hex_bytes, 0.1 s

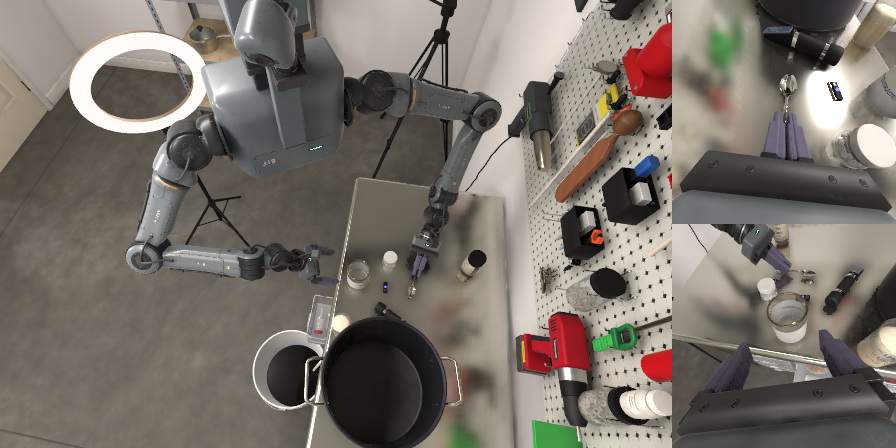R -26 1131 465, 76 64 12, 15 0 -99, 94. L 272 1228 484, -28 62 -73, -93 0 36, 6. Base. Camera 1251, -1 87 48, 100 1 0

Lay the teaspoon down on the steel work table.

8008008008008008000097F580580A80F7F98189F5800800800
